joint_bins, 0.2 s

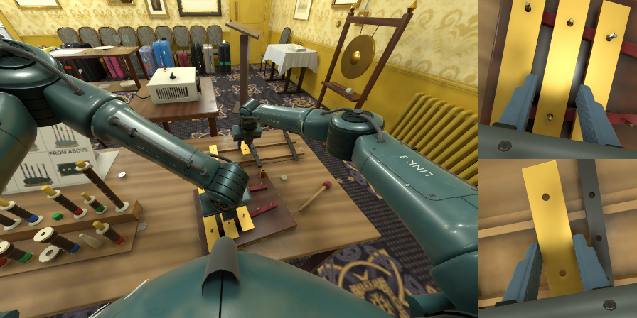R joints 86 8 -102 48 -96 61 -145, 669 -72 60, 34 5 -94, 15 -99 0, 33. L joints 108 8 -116 123 75 -73 131, 350 17 92, 34 8 -94, 24 -97 1, 42. Torso joints 310. Base. Camera 112 -6 502, 73 -6 -69, -8 -100 0

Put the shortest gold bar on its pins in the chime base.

140 144 127 163 126 136 145 0 137 145 125 124 133 135 103 105 128 128 128 128
